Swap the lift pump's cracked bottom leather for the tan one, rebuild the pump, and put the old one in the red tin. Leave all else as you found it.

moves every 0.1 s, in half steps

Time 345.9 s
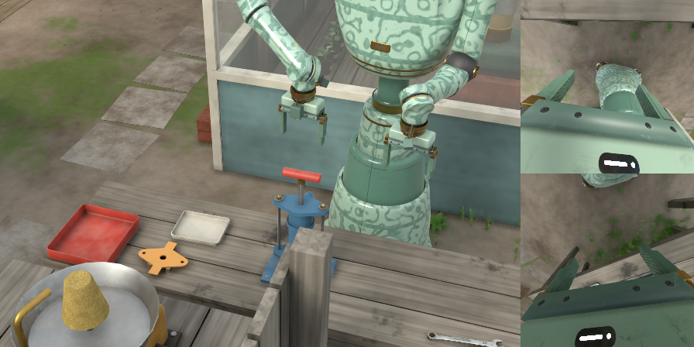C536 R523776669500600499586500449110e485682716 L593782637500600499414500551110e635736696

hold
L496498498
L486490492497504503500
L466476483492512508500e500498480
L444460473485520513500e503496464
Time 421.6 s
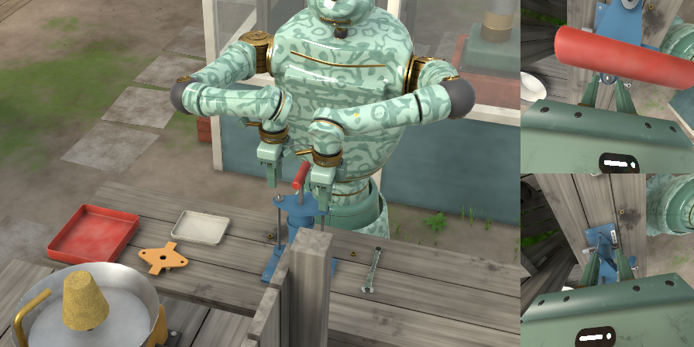C536 R504758593501600501533499595029e451723639 L532761578500600500532500595029e602699593

R510524456
R504530482 L499502502
R500526496 L499510502
R502520501 L499516502
R501518503 L502518501
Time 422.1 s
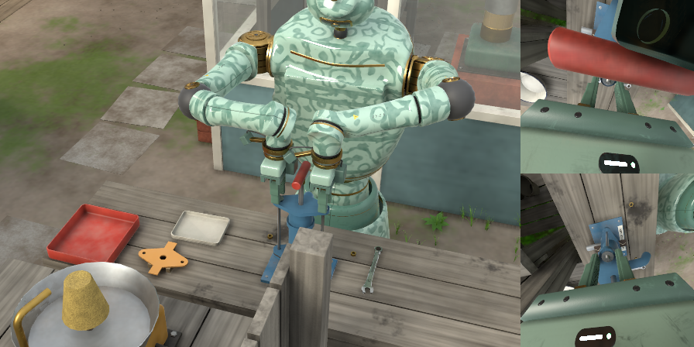C536 R505764587500600500532500595029e455726637 L532763578500600500532500595029e602700593

R501514503 L501512503
R499508502 L499506502
R499508502502500501471 L499504502500500500471
hold
hold
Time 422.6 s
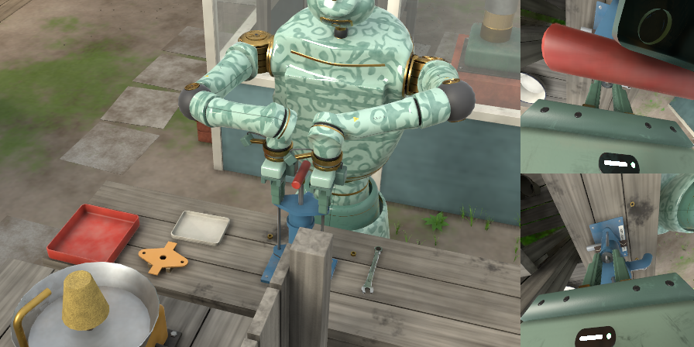C536 R505765587500600499532501595021e455726637 L532764578500600500532500595020e602700593

L500504500
hold
hold
R501496503 L500494500
R501484503 L500484500
R501474503 L500474500
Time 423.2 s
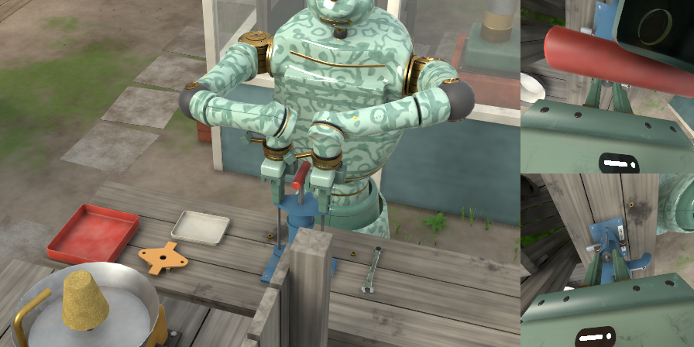C536 R505763587500600500532500595021e455725637 L532763578500600501532499595020e602700593

R500470504 L503470503
R498480521 L516480513e514478508
R493490541 L531492529
R486498572 L556498551
R482504597 L575502568
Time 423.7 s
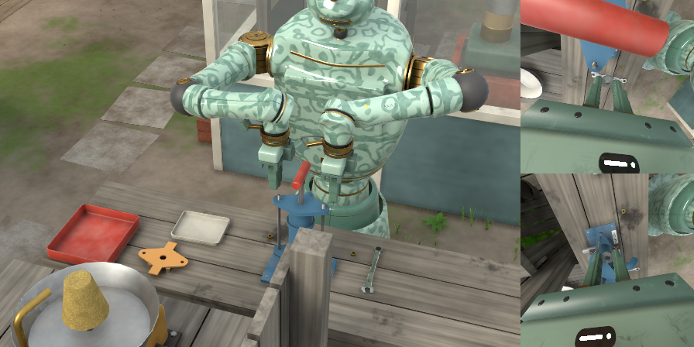C536 R503760598500600499532501595021e450724640 L541760585499600499532501595020e610695595

R480524607 L582520573
R481548599 L575546568
R487578571 L555578550
R492602542 L535600530
R496614520e491584525 L518612514
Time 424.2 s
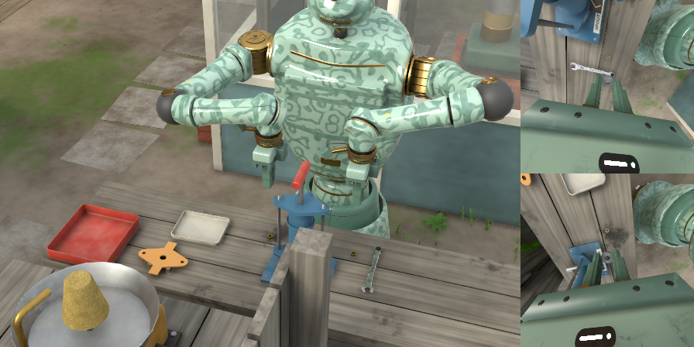C536 R500778616500600500532500595021e438737650 L555777598500600500532500595020e624701595

R499616508 L506616507
R501616503 L500616504
R501616503e501554522 L501616503
R501614503e504548521 L502614501
R499606502e506548520 L502608501
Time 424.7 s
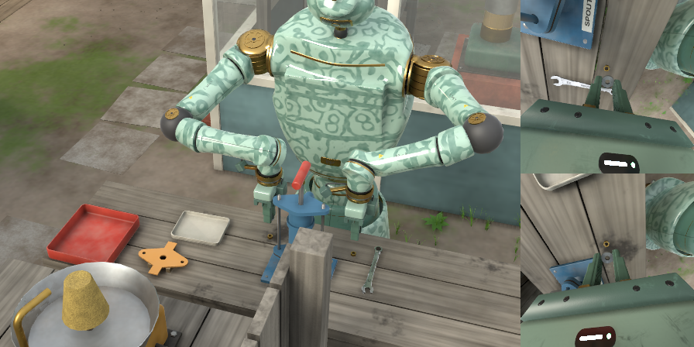C536 R500808617500600501532499595021e439754655 L555807599500600501532499595020e620720590

R502584501e505536513 L500586500
R500558500e504516506 L500558500
R500536500e503506503 L500536500
R501524503 L500526500
R501514503
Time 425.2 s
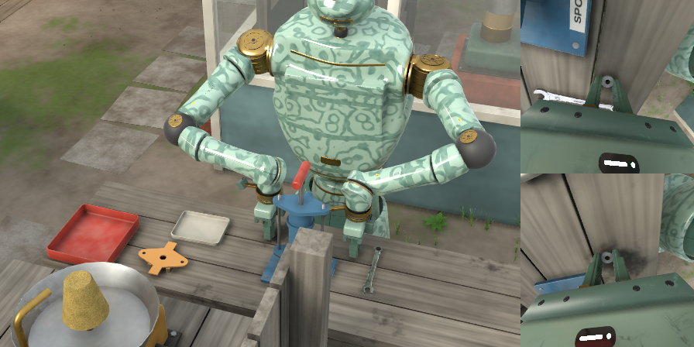C536 R500820617500600500532500595021e440760657 L555820599500600500532500595021e618731589

L500504500
hold
hold
R500502500500500500510 L502502501500500500511
hold
hold
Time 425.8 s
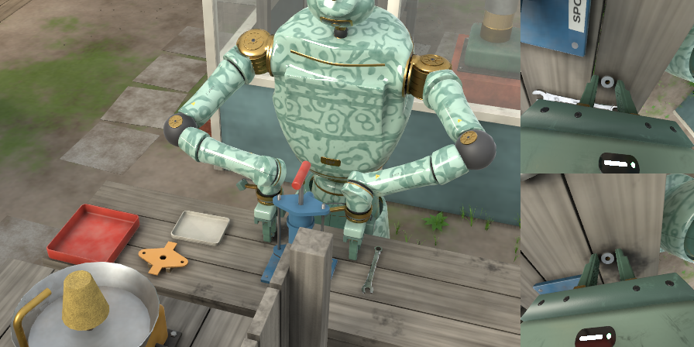C536 R500821617500600500532500595031e440760658 L555821599500600500532500595031e618731589

hold
R499488502 L500490500
R500472500 L500474500
R494448498497490501500 L495454496503500512540
R484422491492474503500 L490438487512500533540
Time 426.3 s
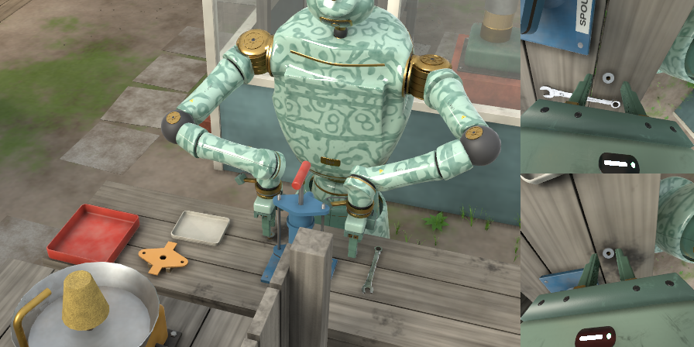C536 R499814616500600499527501596031e439757657 L554814598494600502532500595067e621728589

R474410484486454507500 L485434478522500560540
R466416479482438512500 L480438470528500580500
R460424476480430515500 L478442464532500592500
R458426475481428518500 L479438458533498595500
R462436477484438517500 L485442459527496584500
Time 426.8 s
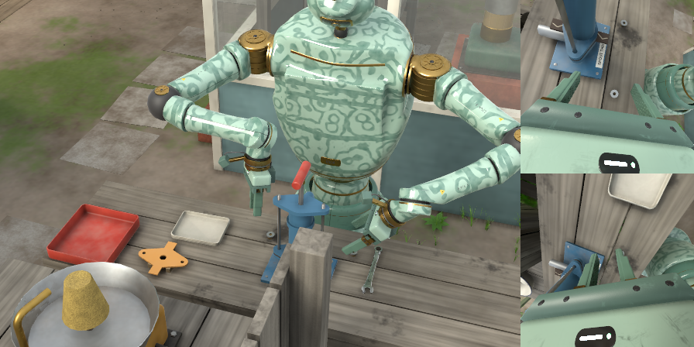C536 R490793611493598480470517594031e431739658 L550798589431568525533498594092e650738602

R471452485489454515500 L492456468518496564500
R481464489493466512500 L494468478513498549500
R482468490493472510500 L495470482514498543500
R482470490493472510500 L493470482513498541500e497552516
R479466489492468514500 L486468483515500541500e484586526
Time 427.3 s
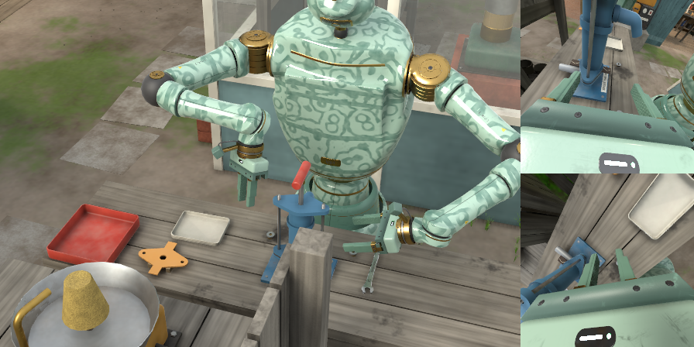C536 R484783608490595471441518579031e428730661 L548789584410531531532500595092e654751609

R476456485490460518500 L478466481516500544500e464618537
R472448484489454521500 L475466478517500547500e444628543
R466442483489448526500 L453474482513498536500e423612532
R463434480488442532500 L422488490506498520500e408586517
R467440481490450528500 L408494501e407562508
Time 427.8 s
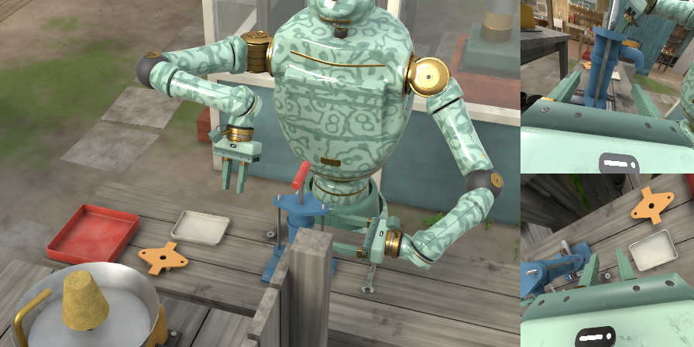C536 R476769603486589456410507543031e425720667 L536783579405500532532500595092e638778616

R477458488493464521500 L413498510501500503500e422542503
R490476493496480514500 L420500518e441526500
R497490497 L425500522
L438498523
R499500502 L450498520
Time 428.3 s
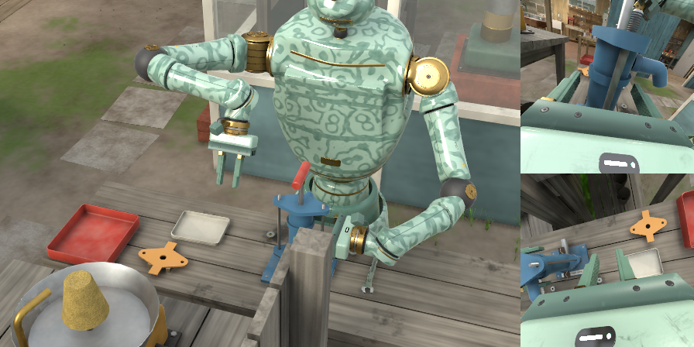C536 R474765601484587453405500532031e424716670 L517783584405500532532500595092e622785616

L471498511
L489498504501498498460
L499498502501500498460
L501500503500500500460
L501500503500500500490
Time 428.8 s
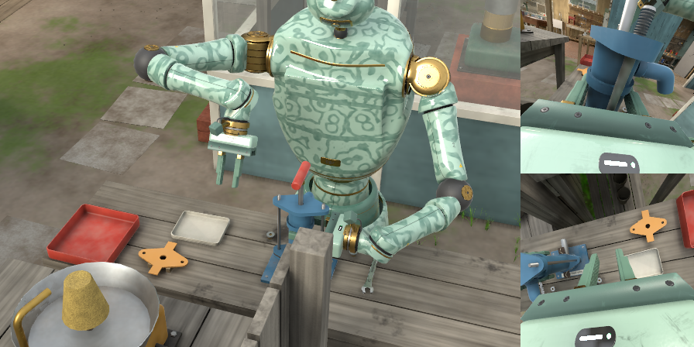C536 R474765601484587453405500532031e424716670 L514783584405500532532500595058e620786616

L501500503500500500490
L501500503500500500490
hold
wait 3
L501490503
L501478503
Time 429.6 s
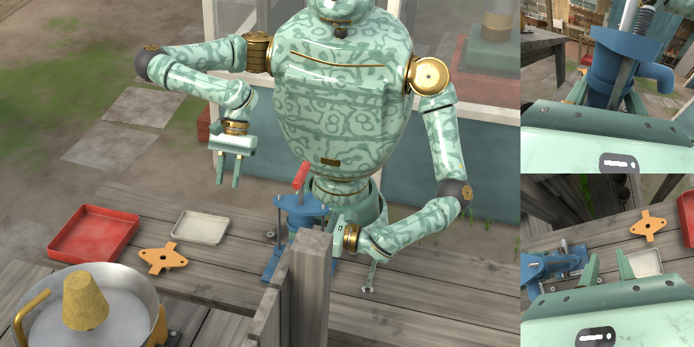C536 R474765601484587453405500532031e424716670 L514783584405501532532500595058e620786616

L501454503
L501432503
L501420503
L500414500
L500410500
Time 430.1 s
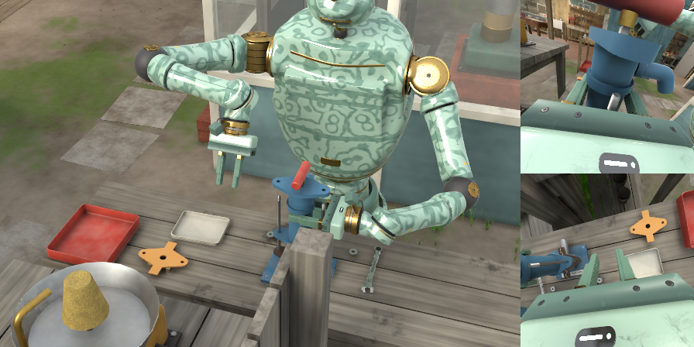C536 R474765601484587453405500532031e424716670 L514767584405501532532500595058e622781612

L501414503
L501416503e508466473
L501418503e506464472
L502428501e501470478
L502444501e500480485
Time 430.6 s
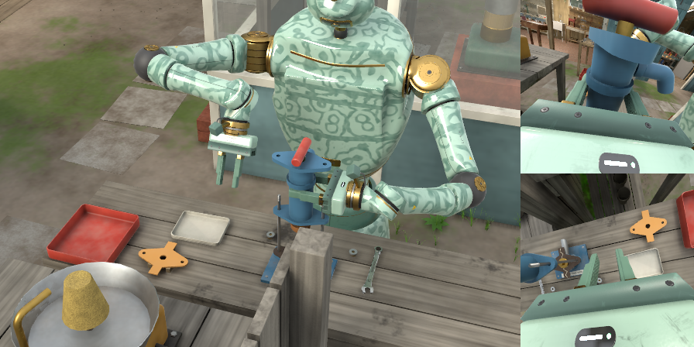C536 R474765601484587453405500532031e424716670 L514749584405501532532500595058e624773605

L502468501501500503500e500490491
L501486503e501496498
hold
hold
hold
hold
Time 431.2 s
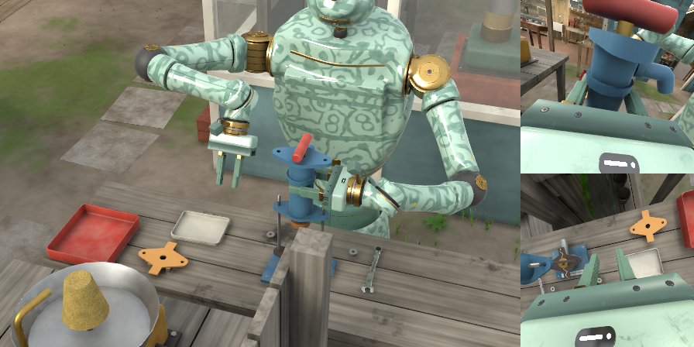C536 R474765601484587453405500532031e424716670 L514747584405500532532500595058e624771604

L501476503
L501458503
L501434503
L503424503
L503414503
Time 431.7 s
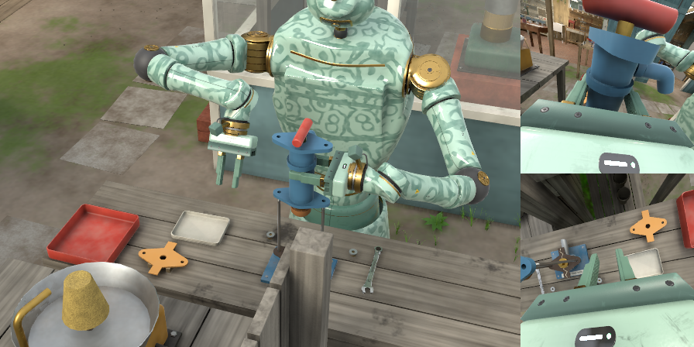C536 R474765601484587453405500532031e424716670 L514735584405500532532500595058e623766600

R504498502 L508418501
R518498499 L529430493
R537498494 L555450485
R568496488 L581472474e553484508
R591494481 L596486470
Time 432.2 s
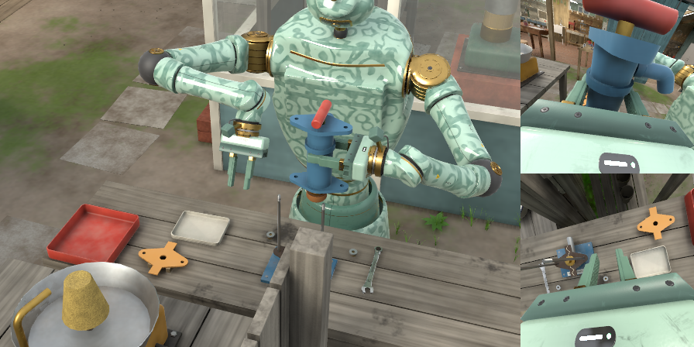C536 R483765599484587453405500532031e428715663 L527723580405500532532500595058e629759598

R605494478 L601492468e549508523
R609494480 L601494468e533520525
R606494481 L598494471501500503500e525522524
R605496478 L591494472e516520518
R600496480 L571494477e506516511
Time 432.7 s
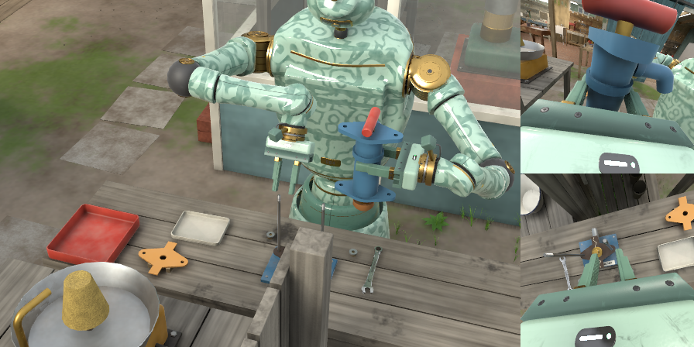C536 R511764592484587453405500532031e449712643 L552723572405500532532500595058e639762604

R590500485 L546494485e504508506
R559510491 L521494496e503502503
R528520497
R508516501 L498494504
hold
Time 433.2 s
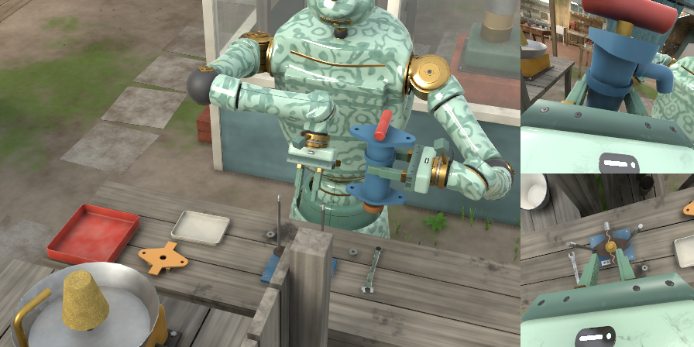C536 R522767590484587453405500532031e461713636 L556723570405500532532500595058e639763605

L501492503
hold
hold
hold
R498496504
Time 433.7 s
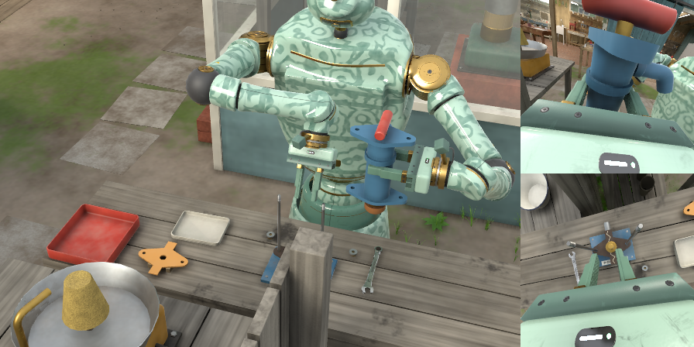C536 R522767590484587453405500532031e461713636 L556723570405500532532500595058e639763605

L499490506
hold
R500498504
hold
R500498504
R498508504
R497524501
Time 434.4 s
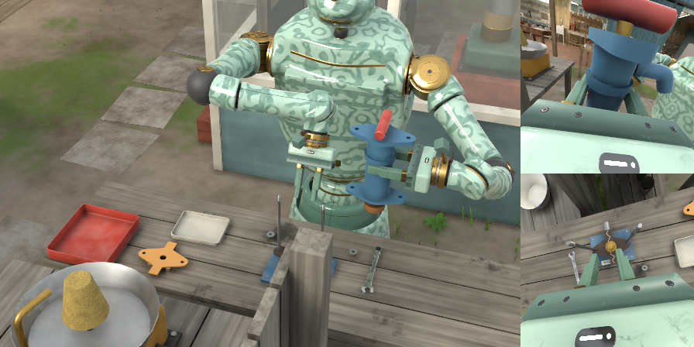C536 R522768590484587453405500532031e461713636 L556723570405500532532500595058e639763605

R497552497
R496580494e503540493
R495600491e508542492
R496606489e510540491
R494598484e512540492
